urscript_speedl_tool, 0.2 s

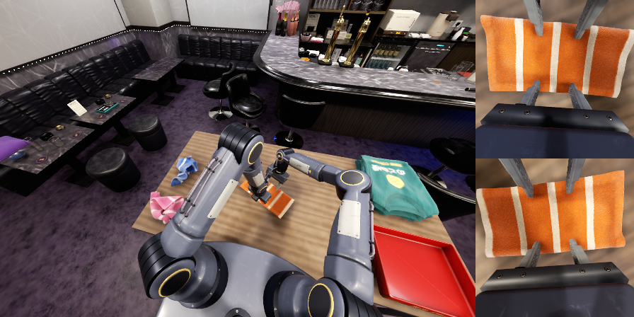R 196 796 470, -16 97 -17, -72 0 69, 58. L 122 794 392, 17 97 17, 72 0 -69, 59. Base. Camera 820, 0 76 64, 100 0 0

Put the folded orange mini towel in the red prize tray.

speedl(in_tool([-0.002, 0.001, 0.015, 0.00, 0.00, 0.00]), a=5) # right
rq_move(119) # right
speedl(in_tool([-0.001, 0.000, 0.012, 0.00, 0.00, 0.00]), a=5) # left
rq_move(119) # left
set_base([0.000, 0.000, 0.00])
